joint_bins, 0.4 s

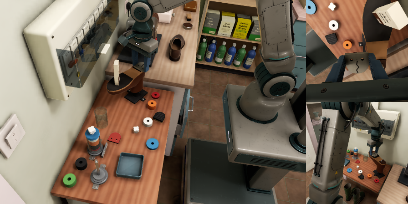R joints -6 20 -8 101 3 58 117, 544 -6 231, 0 0 -100, 86 -50 0, 44. Torso joints 412. Camera 445 702 790, 4 -69 -73, -99 -13 7

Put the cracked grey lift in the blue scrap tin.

98 138 135 136 126 110 165 78 128
